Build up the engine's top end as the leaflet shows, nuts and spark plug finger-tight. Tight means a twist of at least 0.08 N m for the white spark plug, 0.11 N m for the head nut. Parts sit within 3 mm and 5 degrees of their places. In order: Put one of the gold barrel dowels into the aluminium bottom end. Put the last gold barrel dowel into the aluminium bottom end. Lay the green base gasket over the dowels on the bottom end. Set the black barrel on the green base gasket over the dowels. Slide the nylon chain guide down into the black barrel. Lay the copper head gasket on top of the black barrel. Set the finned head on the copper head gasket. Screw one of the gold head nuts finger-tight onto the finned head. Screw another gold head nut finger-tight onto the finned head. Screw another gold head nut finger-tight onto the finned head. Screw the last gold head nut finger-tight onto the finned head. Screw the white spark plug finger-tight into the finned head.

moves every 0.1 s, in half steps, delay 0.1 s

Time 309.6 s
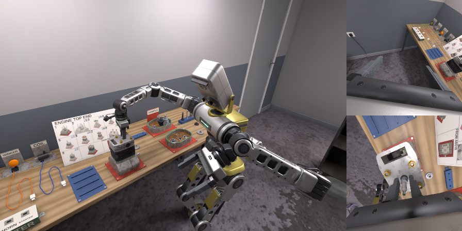C528 R427666485500600500439500579026e469608544 L510618359420558484481500598110e619618359

R500500500500382502500
R500502500500382500500
R500500500500382500500
R500500502502382500500e500500500
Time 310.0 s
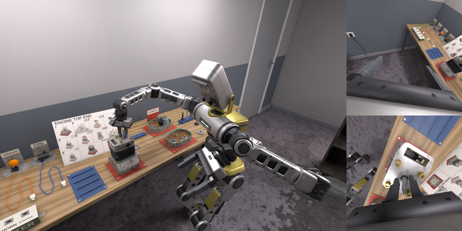C528 R427666485500600500400500504026e468610544 L510618359420558484481499598110e618619359

R500500500500382500500
R500500500500382500500
R500500500500382500500
R500500500500382500500
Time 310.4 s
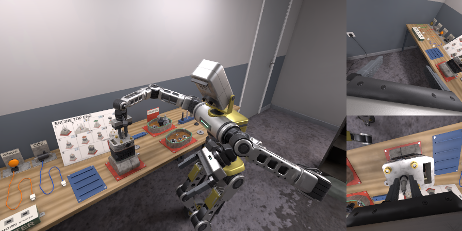C528 R427666485500600500433500426026e468611544 L510618359420558484481499598110e618619359

R500500500500382500500
R500500500500390502500
R500500500500430500500e500500500
R500500500500474500500
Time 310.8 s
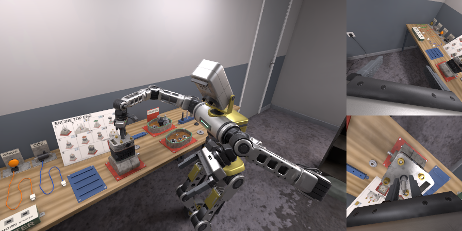C528 R427666485500600500507500400026e467613545 L510618359420558484481499598110e618619359

hold
R500500500500500500500
R500500500
R500500500500500500474
hold
